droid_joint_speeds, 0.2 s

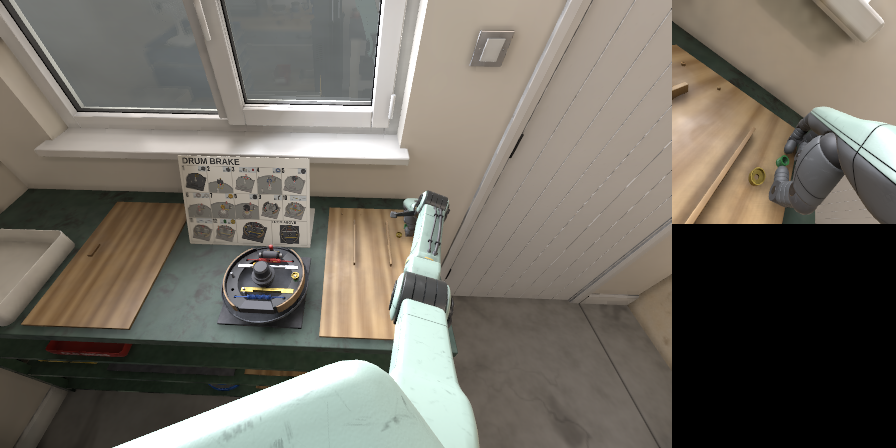R joints -51 49 38 10 -51 -18, 536 640 15, 0 0 -100, 42 91 0, 12, tips 22 34 129, 23 79 130, 8 52 90, -14 48 80. Torso joints 625. Base. Head 70 48. Camera 57 75 804, 23 63 -74, 94 -34 0

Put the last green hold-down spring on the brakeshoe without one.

[0.00, 0.02, -0.09, 0.01, 0.06, -0.02, 0.89, 0.000, 0.000, 0.000, 0.000, 0.000, 0.000, 0.000, 0.000, 0.000, 0.000, 0.000, 0.000, 0.000, 0.000, 0.000, 0.00, 0.00, 0.00]
